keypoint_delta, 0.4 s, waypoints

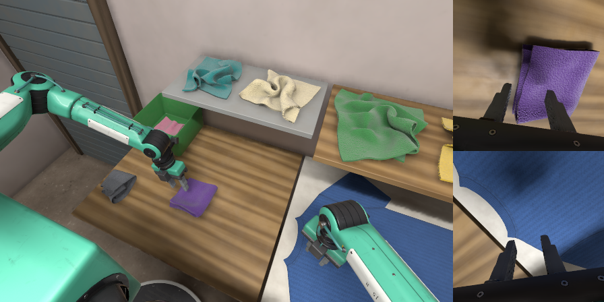R 237 678 219, 1 100 -1, 62 -1 -79, 36. L -181 754 490, 21 97 -10, 89 -23 -40, 49. Base. Camera 808, -1 75 66, 100 1 0

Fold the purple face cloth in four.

R500500500 L504529499500499500500499500 B500500500
